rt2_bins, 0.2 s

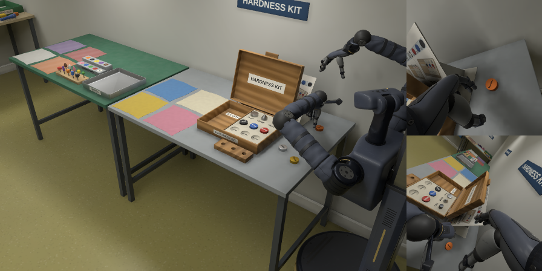R 407 -229 360, 0 0 -100, 100 0 0, 96, tips 15 -12 123, 21 106 124, 4 106 125, -13 107 122, -28 104 102. L 443 -197 77, -1 0 -100, -64 77 1, 62, tips 15 -8 124, 23 -86 126, 6 -86 126, -10 -40 66, -21 -39 59. Base. Camera -400 1415 1123, 61 -58 -55, -69 -72 -1

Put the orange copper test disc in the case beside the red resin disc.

0 128 128 128 128 128 128 0 128 128 128 128 128 128 128 128 128 128 128 128 128 128 128 126 99 121 128 128 128 88 128 128 128 128 128 128 128 128 128 128 128 128 128 128 128 128 128 128
